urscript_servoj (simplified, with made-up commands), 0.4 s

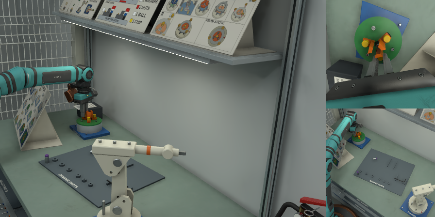R joints -1 18 78 0 83 -101, 843 9 96, 0 0 -100, -98 -19 0, 15. Base. Camera -455 -1405 797, 78 54 -33, 58 -81 4
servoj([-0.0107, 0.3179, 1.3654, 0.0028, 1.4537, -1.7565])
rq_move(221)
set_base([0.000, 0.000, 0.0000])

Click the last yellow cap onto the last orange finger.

servoj([-0.0144, 0.3177, 1.3740, -0.0058, 1.4448, -1.7516])
rq_move(255)
set_base([0.000, 0.000, 0.0001])
